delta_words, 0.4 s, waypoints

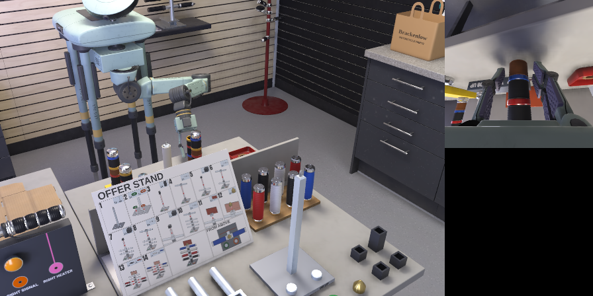R -136 883 1498, 20 79 -58, 96 -3 29, 54. Base. Camera 918, -1 50 87, 100 1 0

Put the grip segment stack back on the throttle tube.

R right 4 down 6 near 17 tipaway 0 close 1 B500500500
